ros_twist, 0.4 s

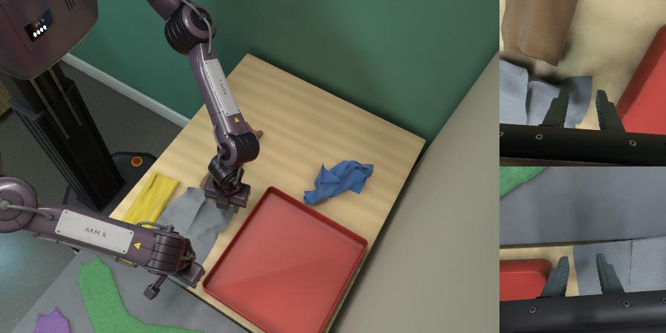R 540 -205 837, 1 1 -100, -100 -3 -1, 35. L 527 17 841, 0 0 -100, 97 26 0, 34. Base. Camera 817 -381 1957, -24 42 -88, 85 53 2

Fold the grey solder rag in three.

right_twist: {linear: {x: 0.001, y: 0.000, z: -0.041}, angular: {x: 0.00, y: 0.02, z: 0.00}}
right_gripper: {position: 0.035}
left_twist: {linear: {x: 0.002, y: 0.000, z: -0.055}, angular: {x: 0.00, y: 0.00, z: 0.01}}
left_gripper: {position: 0.034}
cmd_vel: {linear: {x: 0.000, y: 0.000}, angular: {z: 0.000}}
